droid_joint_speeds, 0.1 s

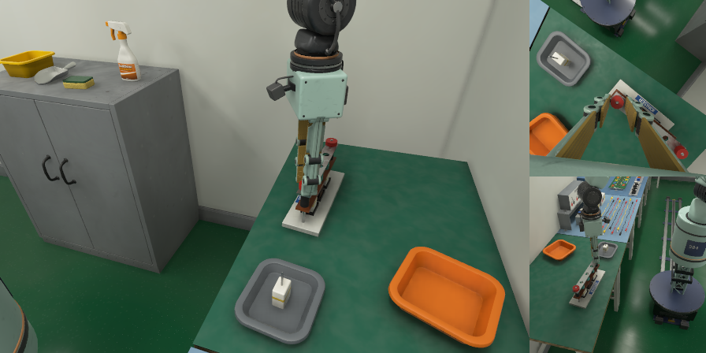R joints 52 39 110 0 31 -167, 479 -574 137, 0 0 -100, 91 42 0, 39. Torso joints 148. Base. Camera -114 -667 543, 79 25 -56, 30 -95 0

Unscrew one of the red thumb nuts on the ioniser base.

[0.00, 0.00, -0.01, 0.00, 0.01, 1.48, 0.78, 0.000, 0.000, 0.000, 0.00]
